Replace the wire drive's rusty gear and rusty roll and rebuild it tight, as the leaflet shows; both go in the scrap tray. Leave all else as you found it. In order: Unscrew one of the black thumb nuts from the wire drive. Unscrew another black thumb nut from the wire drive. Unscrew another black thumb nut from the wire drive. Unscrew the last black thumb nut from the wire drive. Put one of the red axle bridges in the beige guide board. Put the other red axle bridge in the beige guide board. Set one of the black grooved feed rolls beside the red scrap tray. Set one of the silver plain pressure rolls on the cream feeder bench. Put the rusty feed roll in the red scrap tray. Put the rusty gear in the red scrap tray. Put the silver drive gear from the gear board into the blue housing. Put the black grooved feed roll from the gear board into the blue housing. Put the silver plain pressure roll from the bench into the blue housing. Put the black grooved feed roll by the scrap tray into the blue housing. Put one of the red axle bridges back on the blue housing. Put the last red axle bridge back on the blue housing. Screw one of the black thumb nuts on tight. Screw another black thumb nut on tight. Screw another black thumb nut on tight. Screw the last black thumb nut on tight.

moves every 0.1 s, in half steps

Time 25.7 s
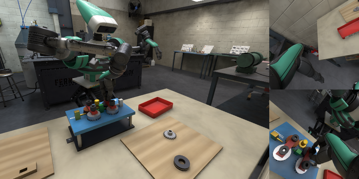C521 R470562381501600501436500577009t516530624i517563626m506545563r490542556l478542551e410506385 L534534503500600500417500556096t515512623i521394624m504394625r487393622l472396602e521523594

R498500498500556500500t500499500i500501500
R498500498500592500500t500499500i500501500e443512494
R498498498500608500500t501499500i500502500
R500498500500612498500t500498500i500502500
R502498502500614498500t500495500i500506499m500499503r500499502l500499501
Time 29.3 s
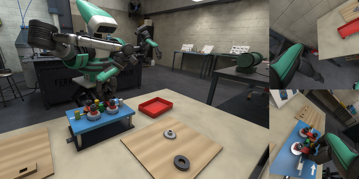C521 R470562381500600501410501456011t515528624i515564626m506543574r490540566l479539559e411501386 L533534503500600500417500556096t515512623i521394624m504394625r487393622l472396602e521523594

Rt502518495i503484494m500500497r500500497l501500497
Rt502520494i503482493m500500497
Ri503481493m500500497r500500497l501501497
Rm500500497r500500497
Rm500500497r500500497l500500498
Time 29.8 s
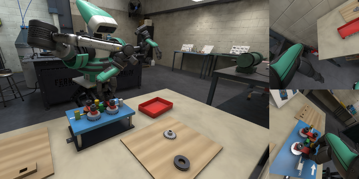C521 R470563381500600501410501456008t515530624i515563625m507544569r490540562l479540555e411501386 L533534503500600500417500556096t515512623i521394624m504394625r487393622l472396602e521523594

R500498500t501519494m500500497r500500497l500500498
hold
Rm500500497r500501497l500501498
hold
hold
Rm500501498r500501499l500501499
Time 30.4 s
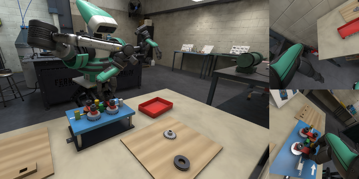C521 R470562381500600501410501456009t515530624i515563625m507544564r490541557l478541552e411501386 L533534503500600500417500556096t515512623i521394624m504394625r487393622l472396602e521523594

hold
hold
R500496500500454500500r499501499e480494500
R500496500500408500500
R498496500500390500500e431504498
R498496500500388500500
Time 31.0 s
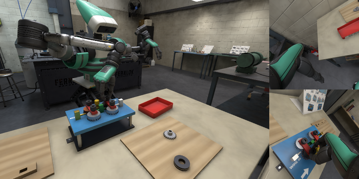C521 R470562381500600501454501411009t515530624i515563625m507545563r490542556l478542551e402501386 L533534503500600500417500556096t515512623i521394624m504394625r487393622l472396602e521523594

R498496500500388500500
R500498502500388500500
R500496502500388500500
R498496502500388498500
R498496500500388498500
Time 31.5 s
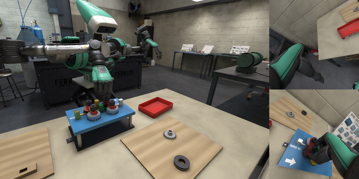C521 R470562381499600501553502415009t515530624i515563625m507545563r490542556l478542551e375517388 L533534503500600500417500556096t515512623i521394624m504394625r487393622l472396602e521523594

R498496500500388498500
R498496502502390498500
R498496500502392498500
R500496500502392498500
R500496500502394498500
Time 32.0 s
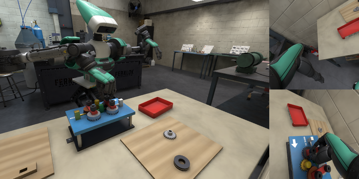C521 R470562380499600499600501499009t515531624i515563625m507545563r490542556l478542551e364527393 L533534503500600500417500555096t515512623i521394624m504394625r487393622l472396602e521523594

R498494500502392500500
R500494500504390500500
R500494500504388500500
R500494500504388500500e589444472
R500494502502386500500
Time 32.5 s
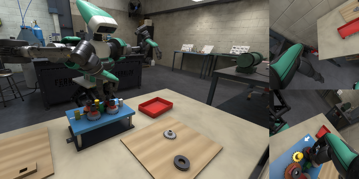C521 R470562380501600499554500584008t515531624i515564625m507545563r490542556l478542551e380517386 L533534503500600500417500556096t515512623i521394624m504394625r487393622l472396602e521523594

R500492502502386500500
R500494502502388502500e605468488
R500494502500388502500
R500494502500388500500e591476502
R500494502500392502500e574472510
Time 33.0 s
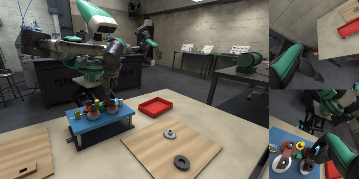C521 R470561381502600501455500589008t514531624i515564625m507545563r490542556l478542551e404509384 L533534503500600500417500556096t515512623i521394624m504394625r487393622l472396602e521523594

R500490500500426502500
R500480500500468502500
R498474500
R498474500
R498482500
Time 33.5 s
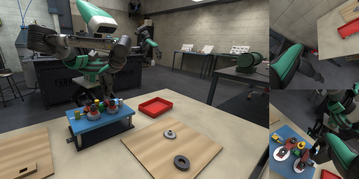C521 R470556381501600501435500576008t514531624i515563625m507545563r490542556l478542551e410505385 L533534503500600500417500556096t515512623i521394624m504394625r487393622l472396602e521523593

hold
hold
hold
R500500500
hold
R502500504500516500500
